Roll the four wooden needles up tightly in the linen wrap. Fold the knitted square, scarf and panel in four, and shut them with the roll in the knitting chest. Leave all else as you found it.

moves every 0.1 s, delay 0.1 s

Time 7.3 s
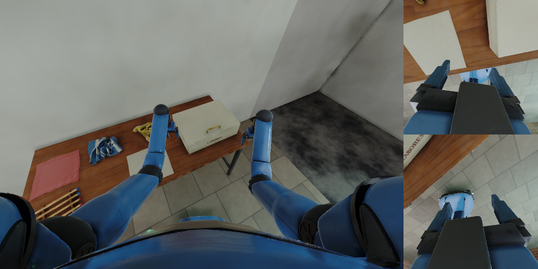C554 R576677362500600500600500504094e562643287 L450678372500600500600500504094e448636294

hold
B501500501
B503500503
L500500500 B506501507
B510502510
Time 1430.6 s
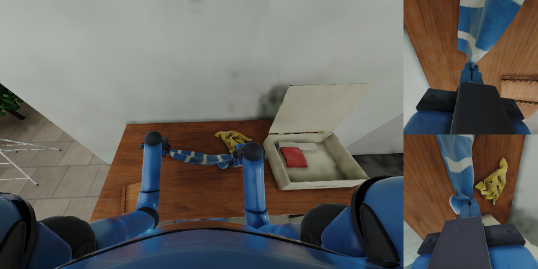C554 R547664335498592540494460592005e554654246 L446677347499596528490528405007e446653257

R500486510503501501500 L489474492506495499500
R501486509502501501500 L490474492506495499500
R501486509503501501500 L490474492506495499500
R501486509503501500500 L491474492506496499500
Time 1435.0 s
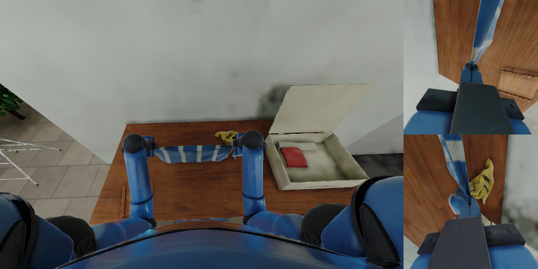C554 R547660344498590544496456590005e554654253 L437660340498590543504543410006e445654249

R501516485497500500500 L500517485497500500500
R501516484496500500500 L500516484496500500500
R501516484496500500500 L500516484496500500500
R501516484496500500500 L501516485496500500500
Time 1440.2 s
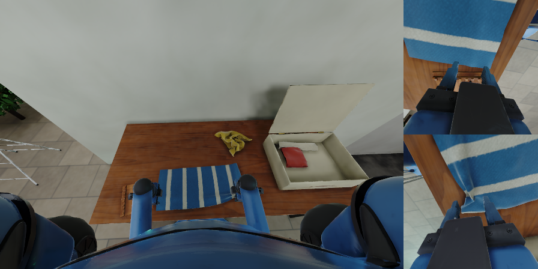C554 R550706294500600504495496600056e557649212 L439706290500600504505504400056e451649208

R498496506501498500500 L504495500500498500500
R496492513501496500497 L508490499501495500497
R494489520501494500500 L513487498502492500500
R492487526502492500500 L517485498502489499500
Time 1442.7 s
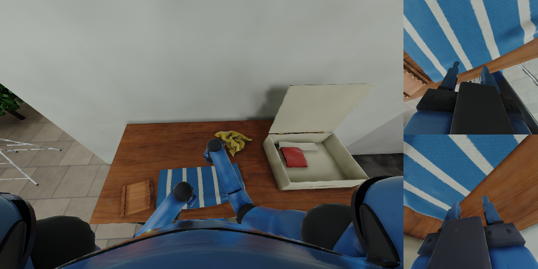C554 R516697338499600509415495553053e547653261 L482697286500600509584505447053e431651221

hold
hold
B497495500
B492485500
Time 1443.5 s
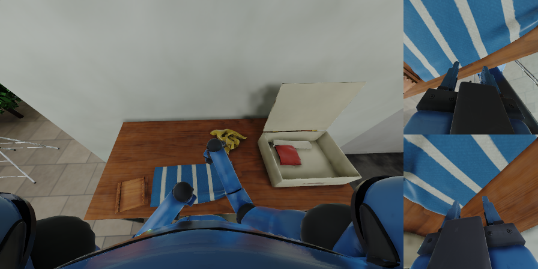C554 R516697338500600509415495553053e547653261 L482697286500600509584505447053e431651221

B481466501
B484472501
B489480501
B495490500
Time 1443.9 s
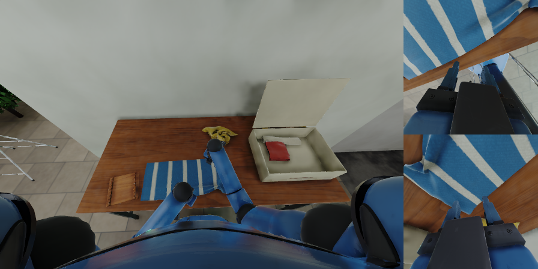C554 R515697339499600509415494553053e546653261 L482697286499600509584505447053e430651221

hold
hold
hold
hold
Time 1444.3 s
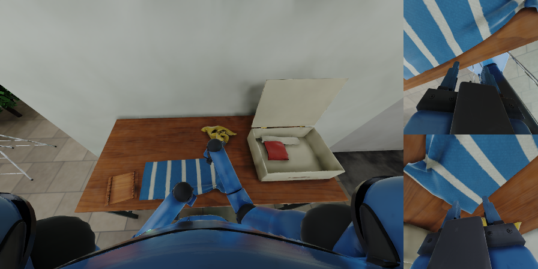C554 R516697338500600509415495553053e548653260 L482698286500600509584505447053e432651220

hold
hold
hold
hold
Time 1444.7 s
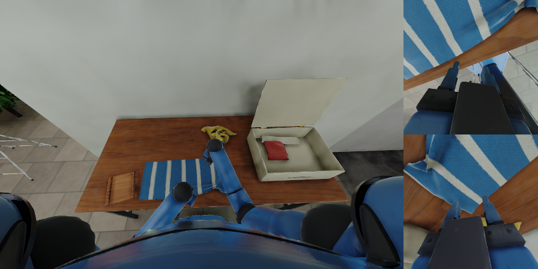C554 R515697338499600509415495553053e547653261 L482697286500600509584505447053e430651221

R498500501
R494501501500498500500 L499501501500498500500
R488501503499495500500 L499501502499495500500
R480502505499492499500 L498502504499492499500
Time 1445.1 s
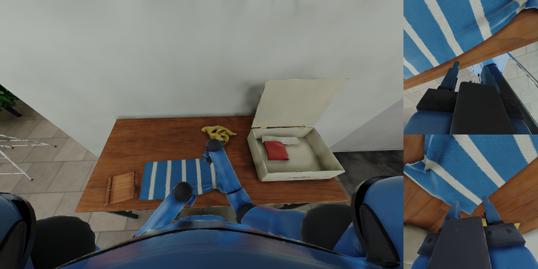C554 R513698339499600508414495550053e546652262 L482698287500600508586505450053e432651221

R474503506499489499500 L497503505499490499500
R470504507499488499500 L495503506499488499500
R466504509498487499500 L495504507498487499500
R465503509498486499500 L495504507498487499500
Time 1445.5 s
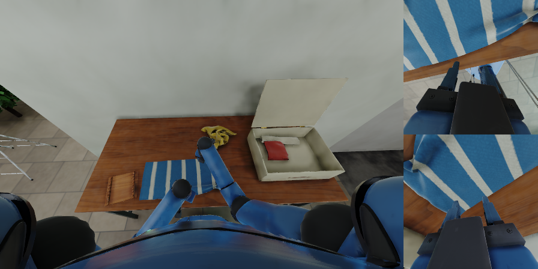C554 R502699342500600507407498536053e542650267 L480699289500600507593503463053e433652221

R465504508498486500500 L495504507498487500500
R467507507499486500500 L496507507498486500500
R468510507499486500500 L497510508499486499500
R470515506498487500500 L496514509499487499500
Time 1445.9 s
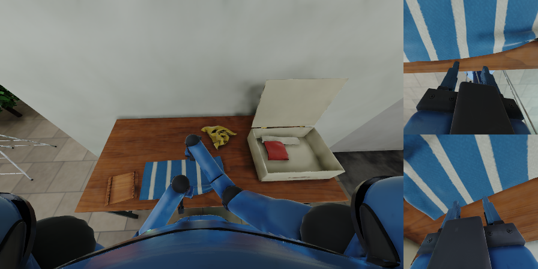C554 R487702345500600504401499515053e533646276 L478702292500600504599501483053e436652223

R472520504498488500500 L496519510498487500500
R475521503499488500500 L497521510498488500500
R479519503499490500500 L497520510499489500500
R485515502499492500500 L498517508499491500500
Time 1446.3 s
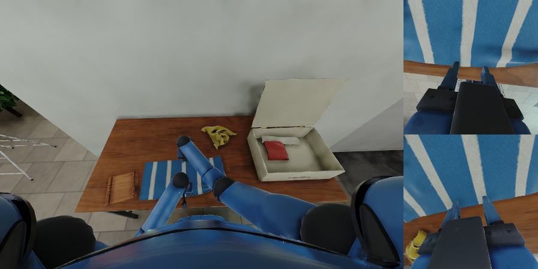C554 R474712347501600500400501495053e522638285 L477711297500600500600500504053e440653226

R489511501500494501500 L499512505499494500500
R494508500500497501500 L500508502500497500500
R498506500 L500507500
R500504500 L500505500
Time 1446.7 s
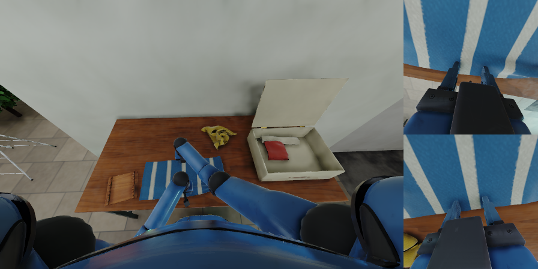C554 R471716347500600500401500490053e519635288 L476716298500600500599500510053e441653227

R501503500 L500503500500500500497
R501503500500500500497 L500502500
R500502500500500500496
R500501500500500500509 L500501500500500500509
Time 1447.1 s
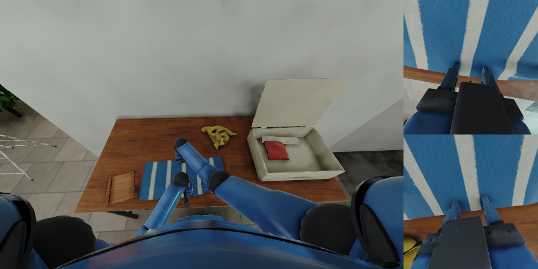C554 R471717348500600500401500490054e519635288 L476717299500600500599500510050e441653227

hold
hold
hold
hold
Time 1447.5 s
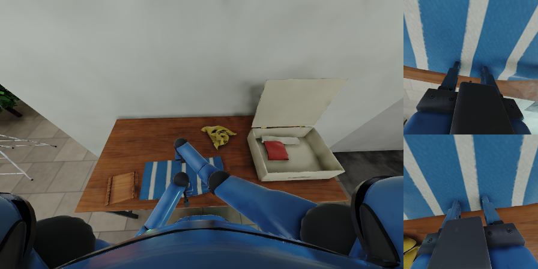C554 R471717348500600500401500490052e519635288 L476717299500600500599500510052e441653227

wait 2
L500501500
R500502500 L500502500
R500503500 L500503500
R500503500
hold
R500504500 L500503500
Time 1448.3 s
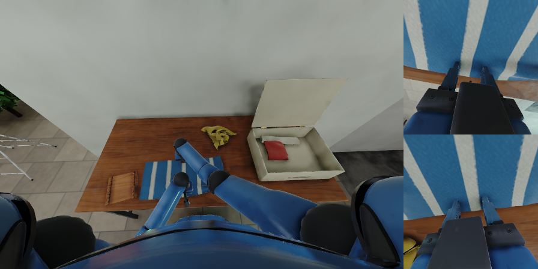C554 R471717348500600500401500490052e519635289 L476717299500600500599500510052e441653228

R500504500500500500494 L500503500500500500494
hold
R500504500500500500494
hold
R501503499
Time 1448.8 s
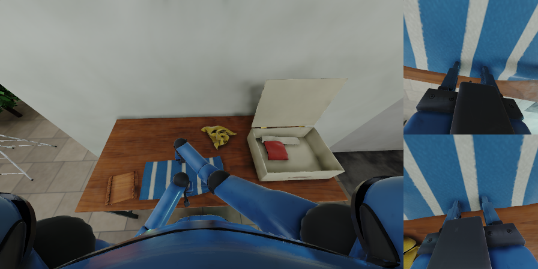C554 R471717348500600500401500490047e519635289 L476717299500600500599500510049e440653228

hold
R501504499499500500495 L499503500499500500495
hold
R501504499500500500494
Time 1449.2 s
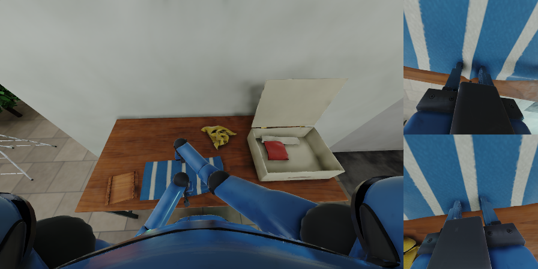C554 R471717348500600500401500490047e519635289 L476717299500600500599500510042e441653228

hold
R501504499499500499495 L499503500500500500494
hold
hold
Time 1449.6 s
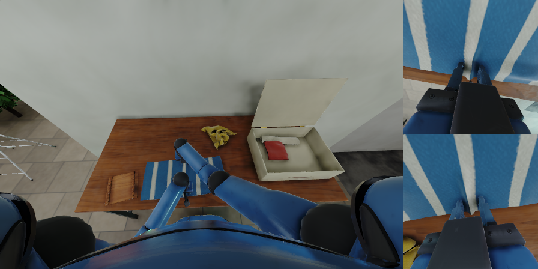C554 R471717348500600500401500489036e519635289 L476717299500600500599500510036e440654228

hold
R501504500500500500495 L499503500500501500495
hold
hold
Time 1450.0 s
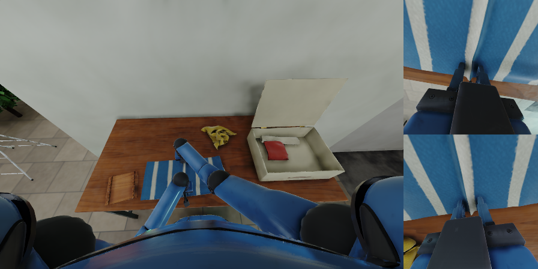C554 R471717348500600500401500489032e519634289 L476717299500600500600500510031e440653228

hold
R501504499500501500494 L500504500499500500495
hold
hold
L500503499
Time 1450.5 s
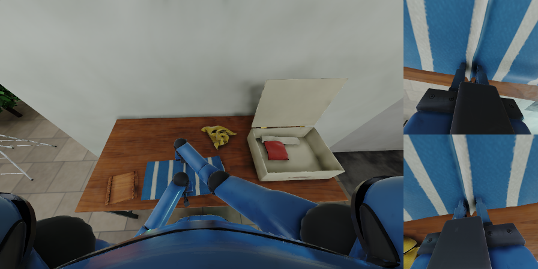C554 R471717348500600501400500490026e519635288 L476717299500600500600500510027e441653228

R501505499499500500495 L499503499500500500495
hold
R501504499
hold
R501505499500500499494 L500503500499500500494
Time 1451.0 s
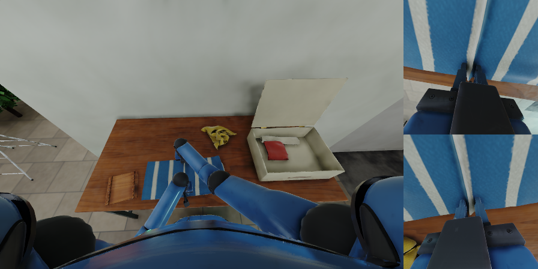C554 R471717348499600500400500490022e519635289 L476717299500600500600500510022e440653228

hold
hold
R501504499499500500500
R501504499499500500494 L499504500500500500494
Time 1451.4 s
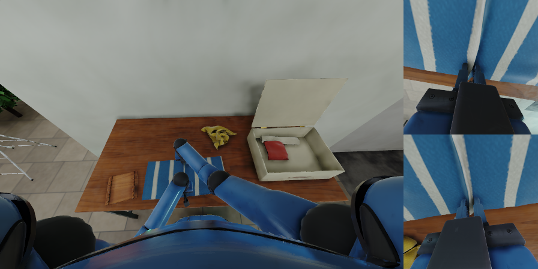C554 R471717348500600501400500490017e519635289 L476717299500600500600500510017e441653228

hold
R501505499
L499503500
R501504499499500500494 L499503500500499500494
R501505499499500500494 L500504500500499500494
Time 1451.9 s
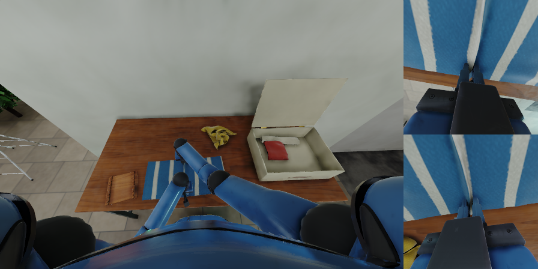C554 R471717348500600500400500490006e519635289 L476717299500600500600500510006e440653228

hold
R500504499
hold
R500504499500500500490 L499503500499500500490
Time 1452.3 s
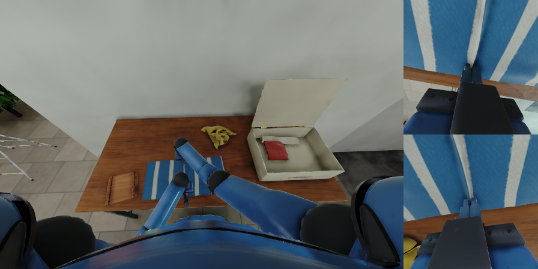C554 R471717348500600500400500490006e519635289 L476717299500600501599500510005e440653228

hold
hold
R500505499
L499504500
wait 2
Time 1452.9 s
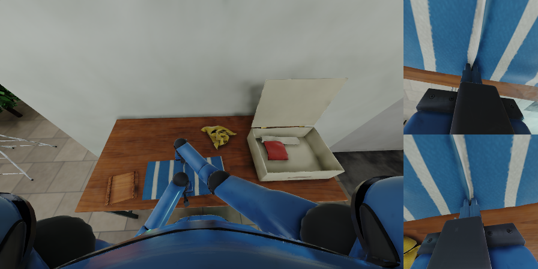C554 R471717348500600501400500490004e519635289 L476717299500600500599500510004e440653228

hold
R500504499
hold
R500505499 L499503500
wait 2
R500500500 L499499500500501500500
R500495500501500500500 L498493500501501500500
R499489501502500500500 L498486501502500501500
R499482501503501500500 L498479501503501501500
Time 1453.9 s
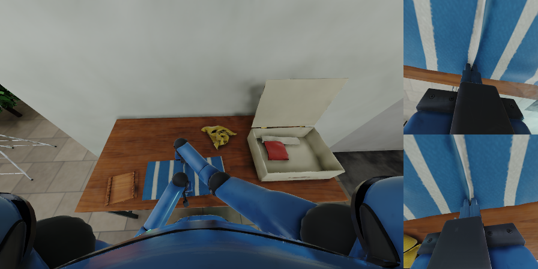C554 R471715347500600502400500490004e520636286 L476714298500600502600500510004e440653226

R499477502503501500500 L497475501504501500500
R500476502503501500500 L496473502505501500500
R498475504504501500500 L493473504505502501500
R497477504504502500500 L491474506505503501500
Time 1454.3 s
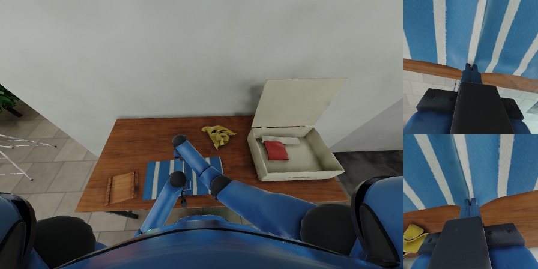C554 R470704349499600507400500492004e522639284 L474702300500600509600500507004e439653224

R496477506504503500500 L489475508505503501500
R495477508505503500500 L488476509505503501500
R493476509505503501500 L487477509505504501500
R493477508505504501500 L487477509505504501500
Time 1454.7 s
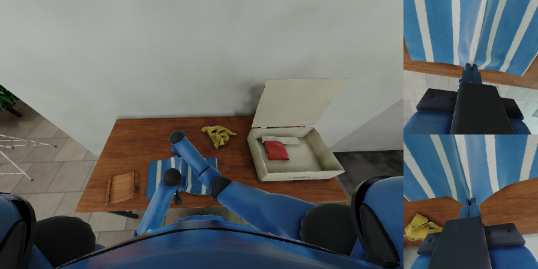C554 R468694352499599514400499496004e521639283 L469692303499599516600500502004e440653222

R493477509506504500500 L486477509505504502500
R493478509506504501500 L486477510506504502500
R493478510505504501500 L486477510506504501500
R493477510505504501500 L486477510505504501500
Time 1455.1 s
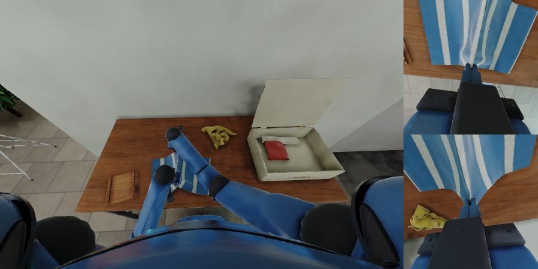C554 R465684356499597522400498502004e519637284 L462681308499597525600502497004e441653222

R493477510505504501500 L486477510505504502500
R493478509505504501500 L485478510505504502500
R492478510505504501500 L484479511505504502500
R490478510505504501500 L482481511505504502500
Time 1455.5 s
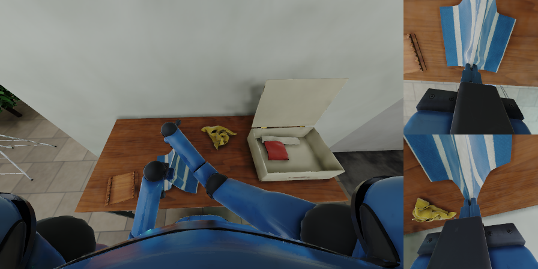C554 R462674360498595530400496507004e516635286 L456672312499595532599505491004e444653224

R489480511505505501500 L481482511504504502500
R488481512504505502500 L480483512503505502500
R486482511504505502500 L479485512503505502500
R485483511504505502500 L479485513503504502500
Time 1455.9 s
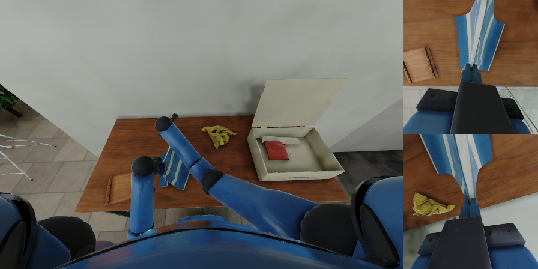C554 R456666365499593536401493514004e511630288 L447664317499593537599508485004e446654229

R485483512503505502500 L480484512503504502500
R486483512503504503500 L479484512503504503500
R486483512504504503500 L479485512503504503500
R486483512504505502500 L480485511503504502500
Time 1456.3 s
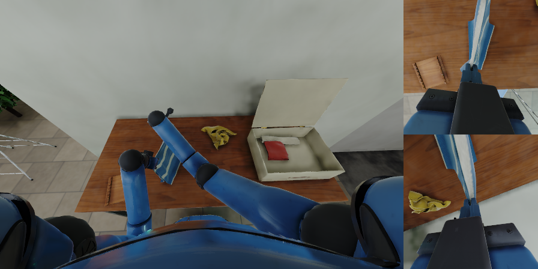C554 R450658370498591541403489520004e506624292 L437657323498591541597511479004e447654237

R485483512503505502500 L480485512503504502500
R484485511503505502500 L478486512502504502500
R483490510503503502500 L479490510502503502500
R484495509502502501500 L480494508502502502500
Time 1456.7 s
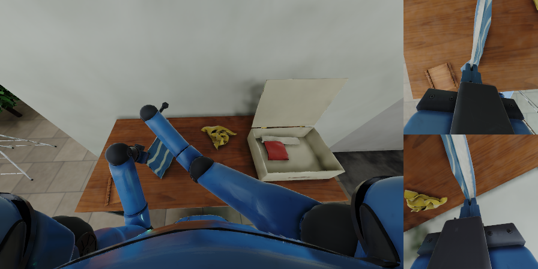C554 R442652375498590545404485525004e500616295 L428652328498590545596514475004e445654246

R487499506 L484499506
R491500504 L489501504
R496500502 L495501501
hold
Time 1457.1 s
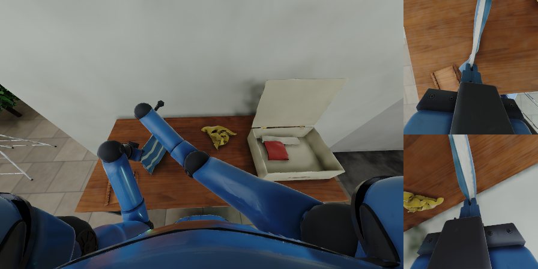C554 R438652377498589545405485526004e497611297 L423652330498589545595515474004e444654248

hold
hold
hold
hold
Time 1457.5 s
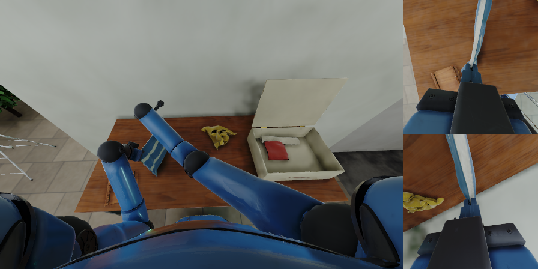C554 R438652377498589545405485526004e497611297 L423652330498589545595516474004e443654248

hold
hold
hold
hold
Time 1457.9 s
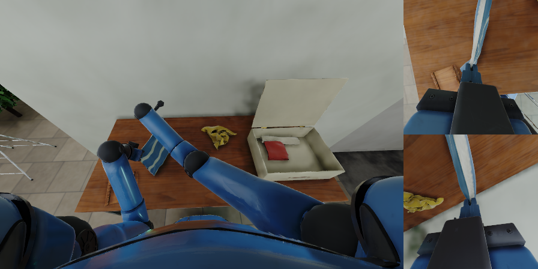C554 R438652377498589545405485526004e497611297 L423652330498589545595516474004e443654248

hold
hold
hold
hold
